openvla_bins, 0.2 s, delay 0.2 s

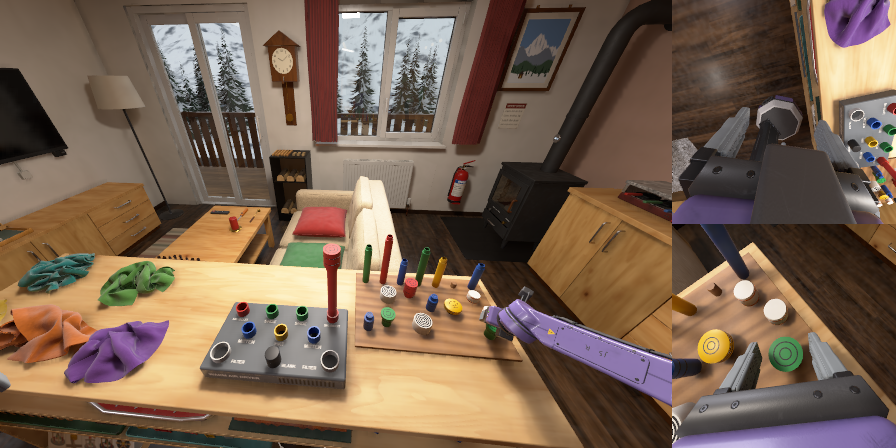R 502 308 699, 32 40 86, 85 28 -45, 66. L -534 261 298, 0 84 54, 48 -47 74, 94. Base. Camera 711, 0 -84 -54

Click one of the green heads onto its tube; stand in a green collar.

128 128 128 128 128 128 180 128 128 128 128 128 128 255 128 128 128
